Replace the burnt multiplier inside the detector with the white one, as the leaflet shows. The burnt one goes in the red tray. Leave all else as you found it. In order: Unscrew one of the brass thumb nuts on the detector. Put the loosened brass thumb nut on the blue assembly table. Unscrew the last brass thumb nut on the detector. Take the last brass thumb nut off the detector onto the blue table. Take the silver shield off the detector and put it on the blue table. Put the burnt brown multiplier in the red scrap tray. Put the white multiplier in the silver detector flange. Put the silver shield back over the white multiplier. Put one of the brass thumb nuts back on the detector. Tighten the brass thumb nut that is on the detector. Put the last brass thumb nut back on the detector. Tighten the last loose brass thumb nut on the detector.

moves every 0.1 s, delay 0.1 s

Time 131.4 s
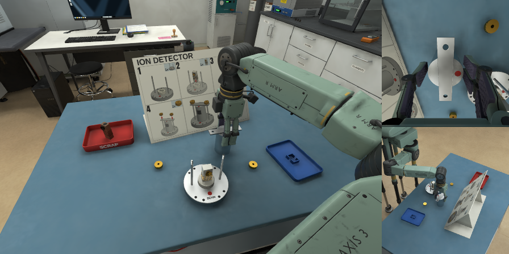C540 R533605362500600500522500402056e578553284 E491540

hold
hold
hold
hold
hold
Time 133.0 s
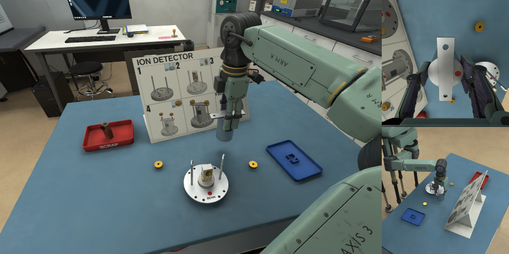C540 R533589362500600500522500403053e575546284 E491540

R500481500
R499465498
R497455493e490483499
R492453482e495489496
R486461470e502497494
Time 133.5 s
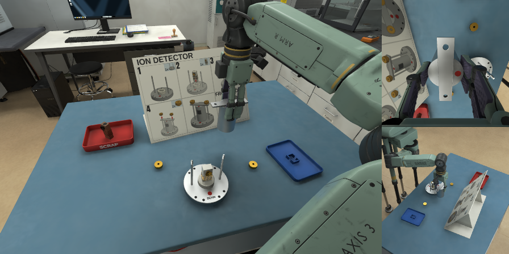C540 R532573360500600500522500402053e572539283 E491540

R481476459e508502489
R478489453e511507486
R477497450e511506483
R478502450e511508485
R481507457e510509488
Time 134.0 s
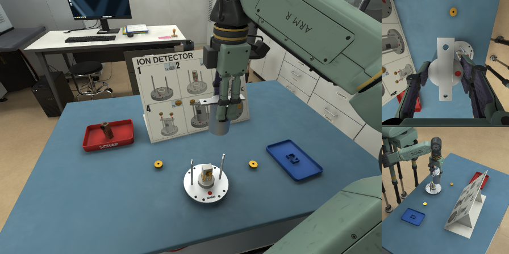C540 R521564336500600501522501403053e577541275 E491540

R485513466
R492515482
R497513494
R499508499
hold
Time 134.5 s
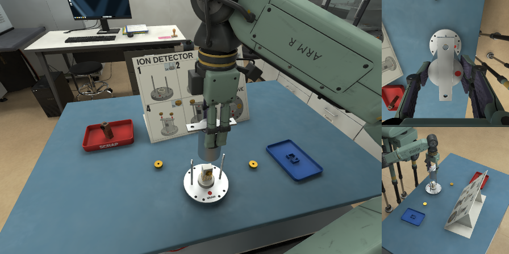C540 R516570325500600500522500403053e580545271 E491540

R500500500
hold
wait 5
R500507500
R500518500
R500532500
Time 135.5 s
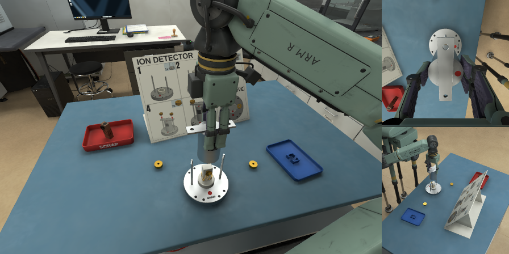C540 R516574325500600500522500403053e581546271 E491540

R500541500e508513494
R500539500e506505490
R500530500e504503492
R500520500
R500511500
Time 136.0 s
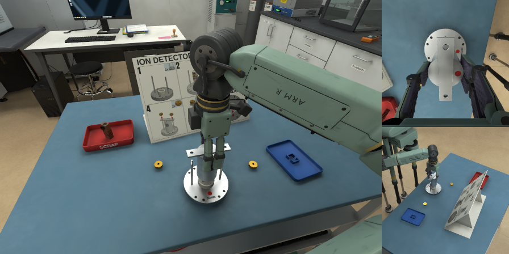C540 R516592325500600500522500402053e584551268 E491540

R500505500
hold
hold
hold
R500501500
R500503500
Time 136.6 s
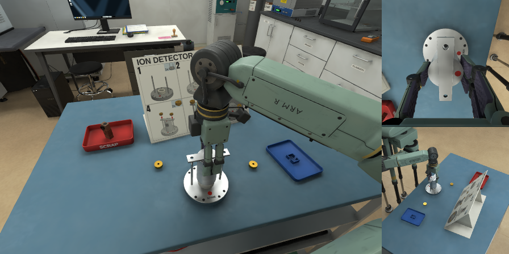C540 R516594325500600500522500402053e584552268 E491540

R500507500
R500508500
R500508500
R500507500
hold
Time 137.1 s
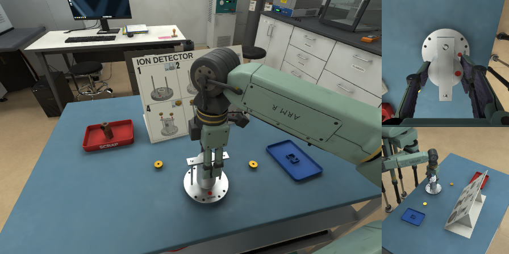C540 R516598325500600500522500402053e585553268 E491540

hold
hold
R500502500
R500504500
hold
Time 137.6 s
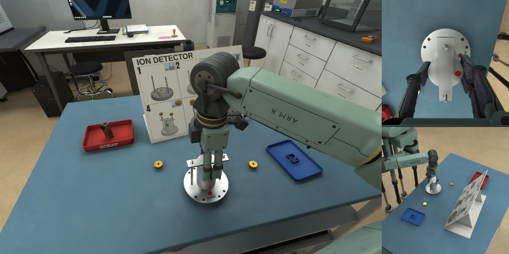C540 R516600325500600500522500403053e585554268 E491540

hold
R500501499500500500515
R500501499500500500512
hold
hold
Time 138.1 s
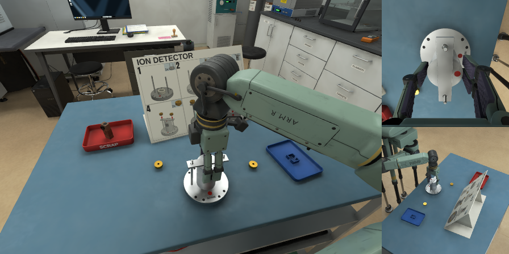C540 R516600325500600500522500403066e585554268 E491540

hold
hold
R500492500
R500483501500499500500
R499472501500493500500
R497466501500485500500
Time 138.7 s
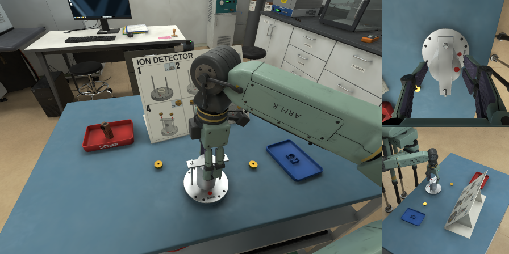C540 R516593325500600500526500404065e584551268 E491540

R488468505500470500500
R479475510500457500500e485492529
R471484514500449500500e482495536
R467491515500448499500e480499540
R464497517500448500500e478497537
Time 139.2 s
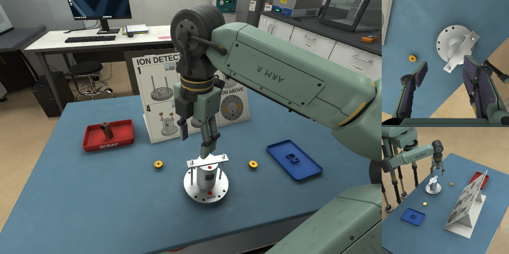C540 R504581330500600500586500449065e576549284 E491540

R465501517500449500500e477501537
R465504516500449500500e477502534
R466507515500450501500e477503530
R469514514501450501500e480508527
R473521513501450501500e483508522
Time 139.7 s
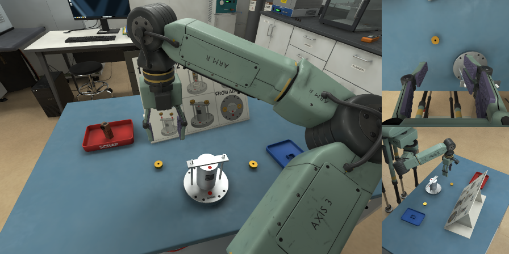C540 R486584339500600499591500540065e564550302 E491540

R480529510501450500500e489513517
R487534506501450500500e495512510
R493536503500454501500e501519507
R497533501500462501500e504518504
R499525500500477501500e504507499
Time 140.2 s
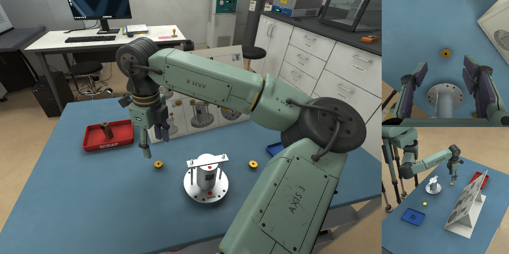C540 R479603342500600499525501597065e561558308 E491540

R500515500e503496496
R501507500
hold
hold
hold
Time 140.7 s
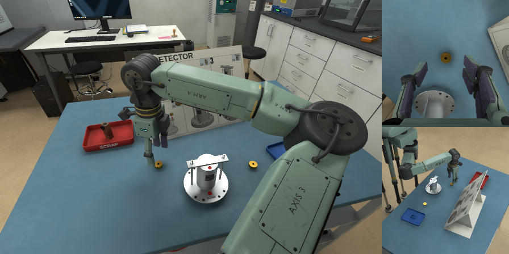C540 R479605342500600500523500597066e562557307 E491540

R500505500500500500476
R500511500
R500519500
R500523500
R501521500
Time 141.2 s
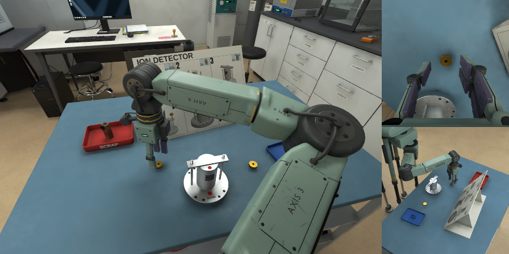C540 R479613342500600500523500597044e562560307 E491540

R500517500
R500512500
R500509500
R500505500
hold
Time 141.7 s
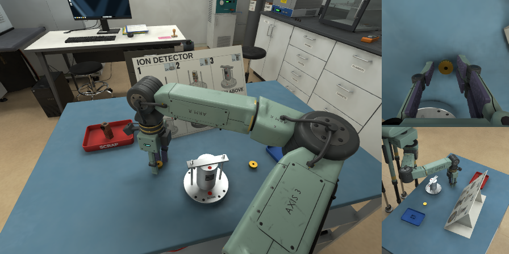C540 R479619342500600500523500597041e563563308 E491540

hold
R500500500500500500471
hold
hold
hold
hold
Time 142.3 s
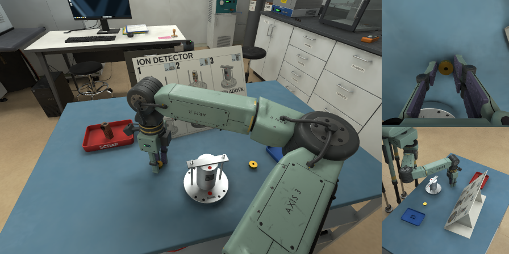C540 R479619342500600500523500597024e563563308 E491540

hold
hold
hold
hold
hold
R500494500
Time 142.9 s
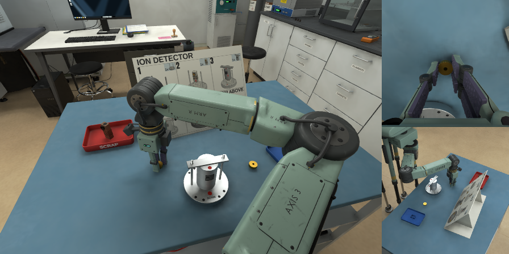C540 R479619342500600500523500597023e563563308 E491540

R500487500
R500479500
R500476500
R500480500
R500487500
